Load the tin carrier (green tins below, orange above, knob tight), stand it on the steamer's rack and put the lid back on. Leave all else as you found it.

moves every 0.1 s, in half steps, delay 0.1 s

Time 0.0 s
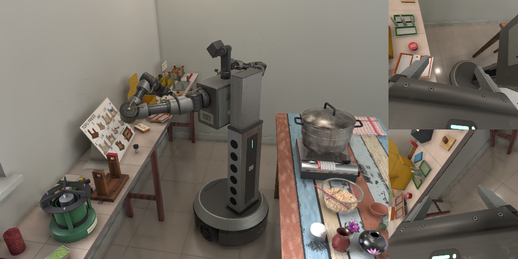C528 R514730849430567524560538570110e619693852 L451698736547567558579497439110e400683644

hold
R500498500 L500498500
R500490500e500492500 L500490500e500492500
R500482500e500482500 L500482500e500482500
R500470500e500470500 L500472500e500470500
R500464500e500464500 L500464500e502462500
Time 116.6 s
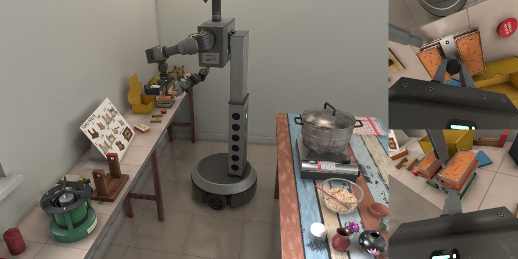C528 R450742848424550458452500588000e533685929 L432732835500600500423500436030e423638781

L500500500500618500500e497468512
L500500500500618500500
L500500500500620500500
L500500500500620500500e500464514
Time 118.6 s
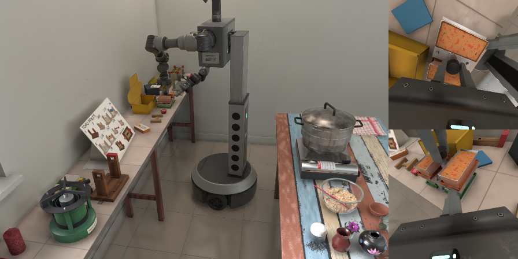C528 R450742848424550458452500588000e533685929 L432732835500600500597500478030e424622789

L500498498500620500500e500500500
L500498498500620500500e500498500
L500498498500620500500
L500498498500604500500
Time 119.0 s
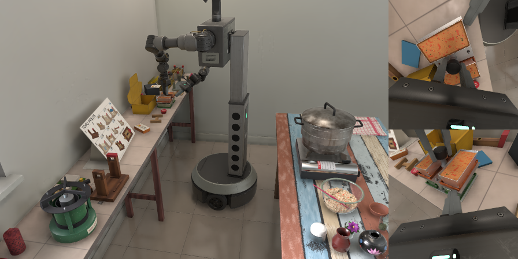C528 R450742848424550458452500588000e533685929 L432732835500600500550500414030e424621790

L500498498500576500500
L500498498500544500500
L500498498500520500500
hold
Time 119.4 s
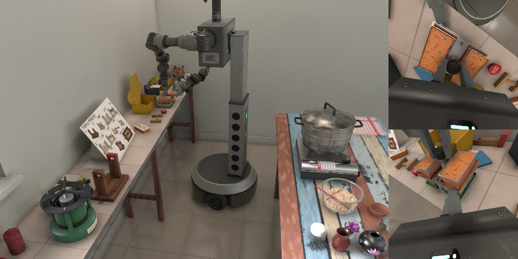C528 R450742848424550458452500588000e533685929 L432732835500600500506500400030e425618792

hold
L500498498500500500514
hold
hold
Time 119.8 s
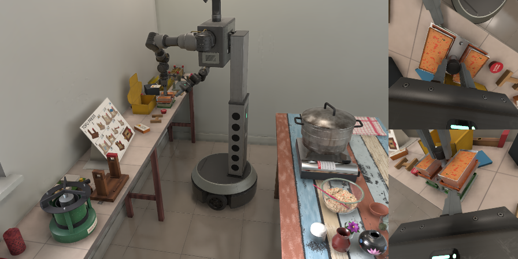C528 R450742848424550458452500588000e533685929 L432732835500600500505500400036e425618792

L500498500
L500500500500496500500
L500500502500482500500
L500500500500464500500
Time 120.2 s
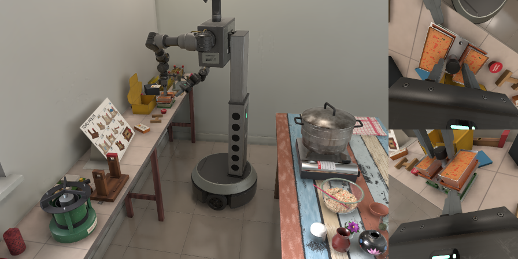C528 R450742848424550458452500588000e533685929 L432732835500600500509500400044e425619791

L500500500500436500500
L500500500500412500500
L500500500500398500500
L500500500500394500500
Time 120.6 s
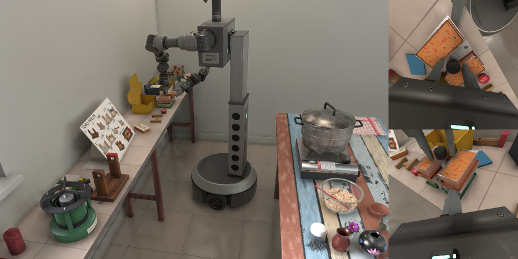C528 R450742848424550458452500588000e533685929 L432732835500600499559499419044e424623788

L500500500502396500500
L500500500502394500500
L502500500500394500500
L500500500500394500500
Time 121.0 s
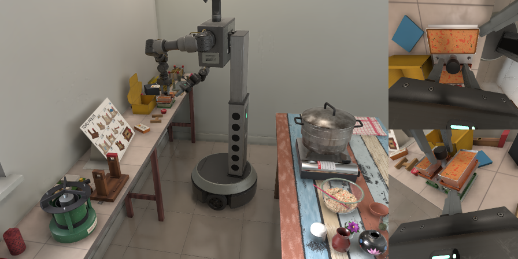C528 R450742848424550458452500588000e533685929 L432732835500600500598500478044e423629784

L500500500500394500500
L500500500500394500500
L500500498500394500500e501522492
L500500500500394500500
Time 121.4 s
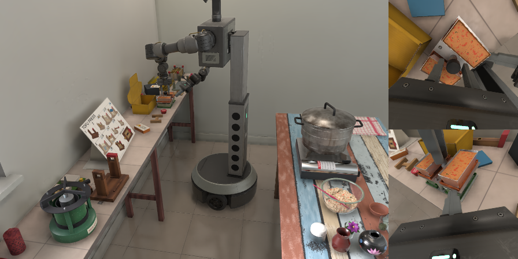C528 R450742848424550458452500588000e533685929 L432732835500600501588499548044e423635781

L500500500500394500500
L500500500500398500500
L500502498498418500500e502506500
L500502500498442500500
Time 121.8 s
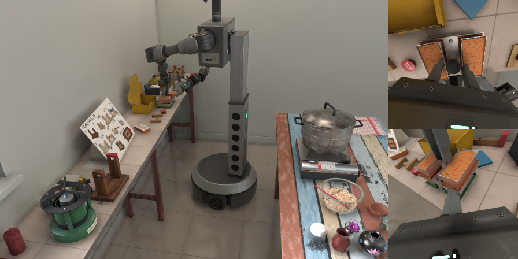C528 R450742848424550458452500588000e533685929 L432732835500600500539500592044e423639780

L500500502500470500500
L502500500
hold
hold
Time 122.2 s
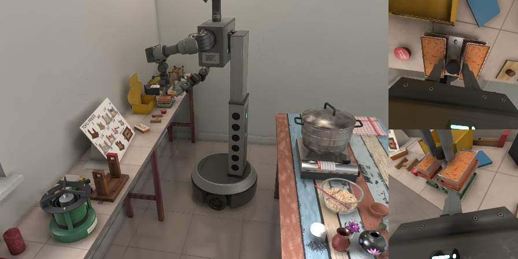C528 R450742848424550458452500588000e533685929 L432732835500600500526500596044e423638780

hold
L500500500500500500460
L500500500500500500460
L500500500500500500460
L500500500500500500460
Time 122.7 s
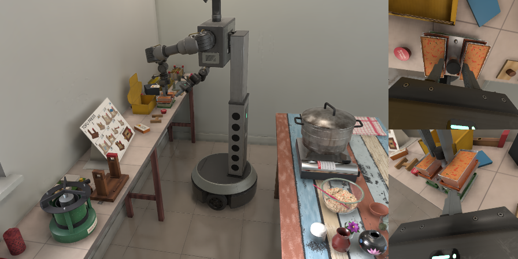C528 R450742848424550458452500588000e533685929 L432732835500600500526500596034e423638780

hold
hold
L500500500500510500500
L500500500500524500500e499486508
L500500500500550500500
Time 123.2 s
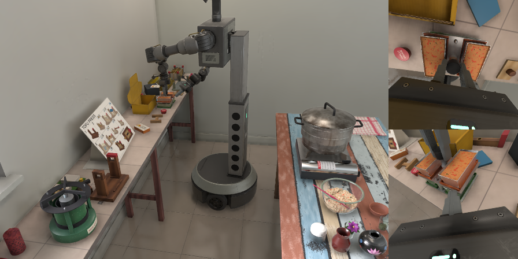C528 R450742848424550458452500588000e533685929 L432732835500600500530500595030e423638781

L500500500500578500500
L500500500500598500500
L500498500500606500500
L500498500500606500500
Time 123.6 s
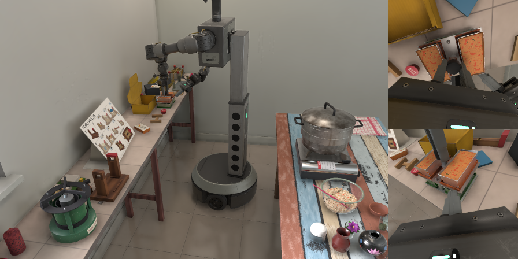C528 R450742848424550458452500588000e533685929 L432732835500600500575500566030e423633783

L500498500500606500500
L500498500500606500500
L500498500500608500500
L500498500500608500500
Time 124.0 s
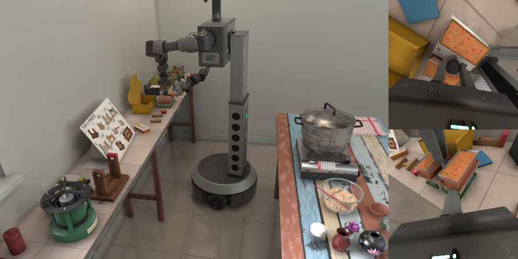C528 R450742848424550458452500588000e533685929 L432732835500600500600500499030e423627786

L500498500500606500500
L500498500500606500500
L500498500500606500500e503484508
L500498500500606500500
